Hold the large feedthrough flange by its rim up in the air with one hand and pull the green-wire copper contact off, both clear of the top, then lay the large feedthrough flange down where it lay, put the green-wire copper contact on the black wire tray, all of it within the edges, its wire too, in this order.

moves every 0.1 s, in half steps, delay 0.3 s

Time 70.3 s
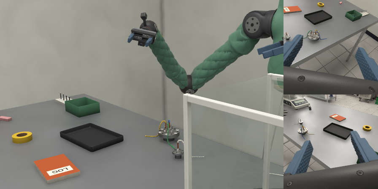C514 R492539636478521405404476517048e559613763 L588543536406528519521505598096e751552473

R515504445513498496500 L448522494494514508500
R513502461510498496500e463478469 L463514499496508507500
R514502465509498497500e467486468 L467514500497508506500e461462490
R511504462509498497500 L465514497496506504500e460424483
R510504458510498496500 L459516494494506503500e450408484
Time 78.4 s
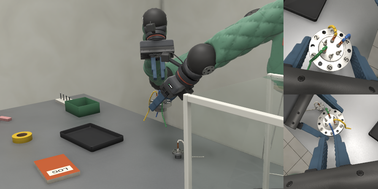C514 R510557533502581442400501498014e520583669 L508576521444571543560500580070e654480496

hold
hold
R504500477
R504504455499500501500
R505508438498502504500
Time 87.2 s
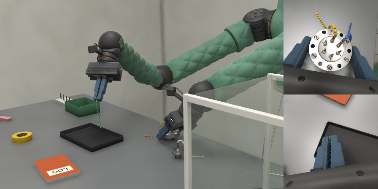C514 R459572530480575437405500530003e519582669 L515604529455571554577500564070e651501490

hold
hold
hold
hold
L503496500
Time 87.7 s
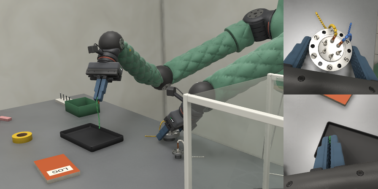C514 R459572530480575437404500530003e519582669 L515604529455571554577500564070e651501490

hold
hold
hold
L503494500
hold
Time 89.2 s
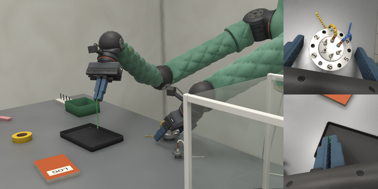C514 R459572530480575437404500530003e519582669 L515603529455571554577500564096e651501490

hold
R501516501 L504480499
R499538501 L507460496
R491554508 L512438489
R485554514 L516424485
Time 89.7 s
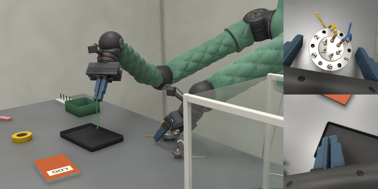C514 R459573530480576437404500530003e519583669 L515602529455571554577500564096e652501490

R475550520 L519418479e516472499
R468548524 L523418475e518470499
R462544527 L525430474e519480496
R464540526 L523444475e514492495
R468538524 L521456478e512500495
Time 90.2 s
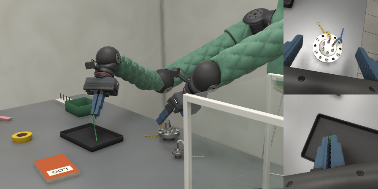C514 R453588534481576437404500530003e521588674 L519584525455571554577500564096e659489489

R472532520 L516466485e503506497
R480528516 L509478492e494510500
R487520512 Le484516501
R493518510 L503498500
R497514506
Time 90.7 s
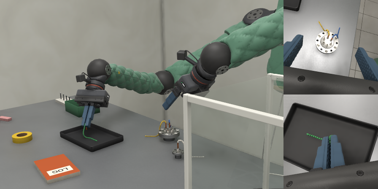C514 R445599540481576437404500529003e522591677 L523574520455571554577500564096e665484488

R503508503
hold
hold
hold
R503496500501500499527
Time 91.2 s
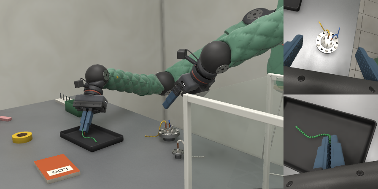C514 R444602541480575437404500530003e522592678 L523574520455571554577500564096e665484488

hold
hold
hold
hold
hold
hold
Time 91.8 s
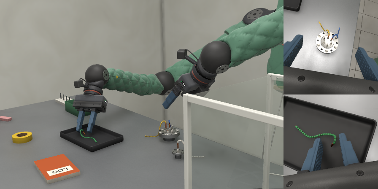C514 R443602541481576438404500530030e522591678 L523574520455571554577500564096e665484488

hold
R504478504
R504458510
R507436516
R509428519e492482491
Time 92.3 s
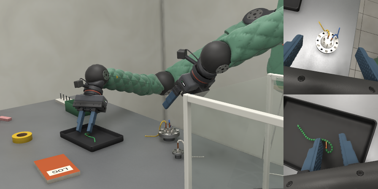C514 R444601541481576438404500530030e522591678 L523574520455571554577500564096e665484488

R511418520
R509424519
R506430519
R508438517
R507450513
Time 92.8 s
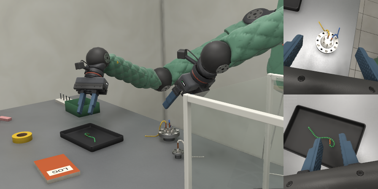C514 R445583546481576438405500530030e519585681 L523574520455571554577500564096e665484488

R505462509
R504476504
hold
R504496502
hold
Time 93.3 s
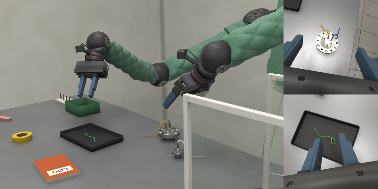C514 R446572549481576438404500530030e516581683 L523574520455571554577500564096e665484488

hold
R503496500
hold
hold
hold
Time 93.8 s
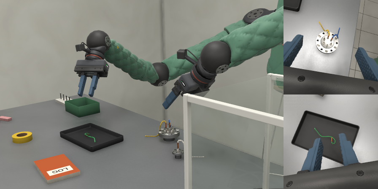C514 R446572549481576438404500530030e516581683 L523574520455571554577500564096e665484488

hold
hold
hold
hold
hold
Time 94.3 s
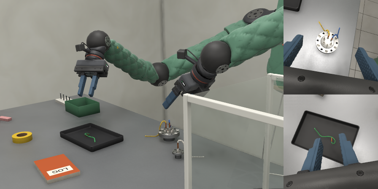C514 R446572549481576438404500530030e516581683 L523574520455571554577500564096e665484488

done
